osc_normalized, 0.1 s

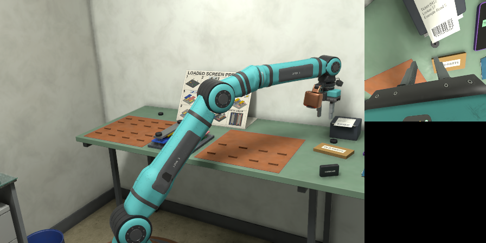R 615 -758 126, 0 1 -100, -54 -84 -1, 43. Base. Camera -1101 -532 683, 92 23 -32, 22 -97 -7

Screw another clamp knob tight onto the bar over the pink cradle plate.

[-0.006, -0.063, -0.108, 0.001, -0.001, -0.018, 0.22, 0.000, 0.000, 0.000]
